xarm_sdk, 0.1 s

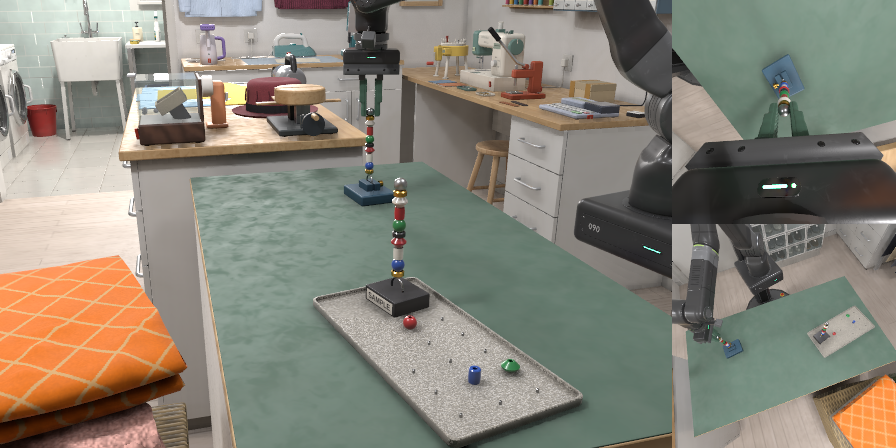R 481 -402 189, 0 0 -100, 88 -47 0, 16. Base. Camera 1128 736 407, -42 -84 -34, -89 45 0
arm.set_servo_cartesian([481.4, -402.4, 189.2, 180.0, 0.0, 61.8])
arm.set_gripper_position(123)
base.move(0.0, 0.0, 0.0)

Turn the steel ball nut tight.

arm.set_servo_cartesian([481.5, -401.6, 189.2, 180.1, 0.0, 34.2])
arm.set_gripper_position(4)
base.move(-0.1, -0.1, 0.0)
